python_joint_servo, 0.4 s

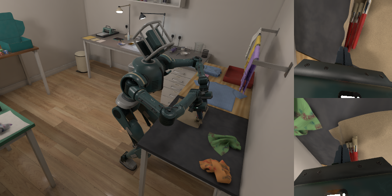R joints 82 20 -85 103 -117 82 172, 482 10 814, 37 15 -92, -93 1 -38, 2. L joints 92 50 -96 116 72 -68 -22, 479 151 814, 37 -17 -91, -93 1 -38, 2. Torso joints 250. Base. Camera 576 -1010 1592, -39 73 -57, 86 50 6
right.servo_j([1.430, 0.348, -1.480, 1.797, -2.050, 1.433, 3.001])
right.gripper.move(0.002)
left.servo_j([1.602, 0.866, -1.678, 2.030, 1.253, -1.187, -0.377])
left.gripper.move(0.002)
torso.move(0.250)
base.move(0.000, 0.000, 0.000)

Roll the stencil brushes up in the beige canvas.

right.servo_j([1.392, 0.358, -1.449, 1.839, -2.109, 1.458, 3.006])
right.gripper.move(0.000)
left.servo_j([1.594, 0.894, -1.678, 2.076, 1.211, -1.166, -0.349])
left.gripper.move(0.000)
torso.move(0.249)
